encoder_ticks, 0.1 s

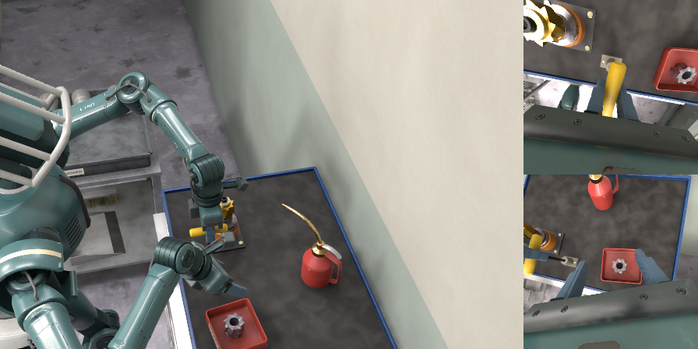R joints 97 76 -70 124 -90 78 27, 447 -273 207, 55 23 -80, 38 -92 0, 75. L joints 117 -4 -105 73 -59 84 70, 438 -87 148, 0 1 -100, -2 -100 -1, 19. Torso joints 427. Base. Camera 263 -1141 1366, 20 69 -69, 97 -25 3
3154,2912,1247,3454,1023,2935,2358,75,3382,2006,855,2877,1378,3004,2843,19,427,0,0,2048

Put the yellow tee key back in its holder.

3154,2912,1247,3454,1023,2935,2359,75,3377,2005,851,2881,1374,2997,2846,0,427,0,0,2048
